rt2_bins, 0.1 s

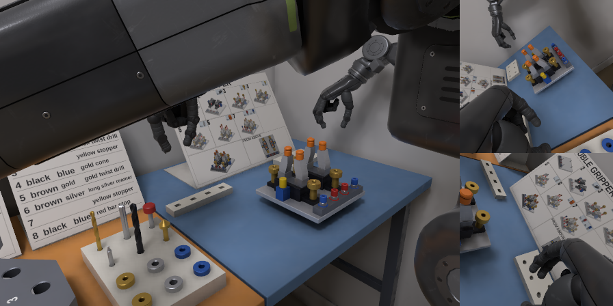R 542 -262 151, 0 0 -100, 65 76 0, 39, tips 14 20 124, 24 74 125, 7 74 125, -10 40 66, -22 39 60. L 361 263 251, 0 1 -100, -26 96 1, 14, tips 15 -26 124, 15 -67 126, 6 -43 74, -10 -40 66, -21 -39 59. Base. Camera -147 421 425, 84 -42 -36, -46 -89 -4

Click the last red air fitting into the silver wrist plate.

1 128 128 128 128 128 128 150 128 128 128 128 128 128 128 128 128 128 128 128 128 128 128 128 128 128 128 128 128 219 128 128 128 128 128 128 128 128 128 128 128 128 128 128 128 128 128 128
